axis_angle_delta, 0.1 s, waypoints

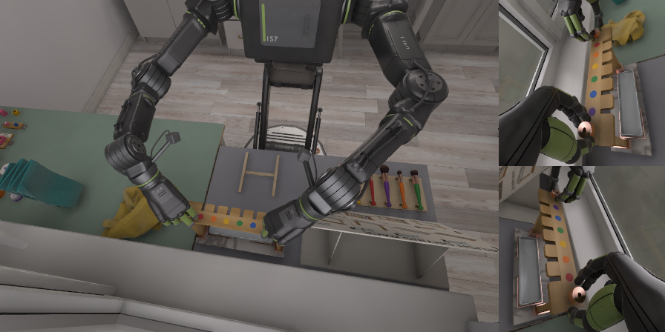R 632 -195 218, 0 0 -100, 60 80 0, 33, tips 15 22 124, 24 71 125, 7 70 125, -10 40 66, -21 39 59. L 632 57 217, -1 1 -100, -50 87 1, 19, tips 15 -29 124, 24 -64 126, 6 -63 125, -10 -41 57, -22 -41 51. Base. Camera 819 71 871, -46 -17 -87, -20 98 -8

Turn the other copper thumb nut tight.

right position: 0.0 0.0 -0.1; rotation: 0.01 -0.03 1.00 11.9; gripper: 3.4; thumb: 0.0 0.0 0.0; index: 0.0 0.0 0.0; middle: 0.0 0.0 0.0; ring: 0.0 0.0 0.0; little: 0.0 -0.1 -0.1
left position: 0.0 0.0 0.0; rotation: 0.00 -0.01 -1.00 23.4; gripper: 0.4; thumb: 0.0 -1.3 -0.4; index: -0.1 0.6 -0.2; middle: 0.0 0.6 -0.2; ring: 0.1 0.0 0.0; little: 0.1 0.1 0.1
base: 0.0 0.0 0.0
